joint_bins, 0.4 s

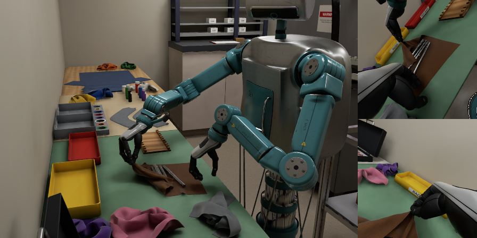R joints 58 22 -64 84 35 -49 53, 593 -22 75, 6 36 -93, 97 20 14, 0, tips 14 43 125, 21 50 125, 5 47 126. L joints 32 28 -54 128 22 -99 49, 356 93 46, -20 6 -98, -94 26 21, 30, tips 15 -24 124, 21 -69 125, 4 -69 125. Torso joints 340. Base. Camera 749 1102 589, -27 -91 -31, -96 28 0

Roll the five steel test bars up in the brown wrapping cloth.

131 128 130 131 131 123 128 0 128 128 128 128 128 128 128 128 128 125 112 111 118 77 146 144 70 128 126 128 128 129 128 128 129 128 128 128 128 128
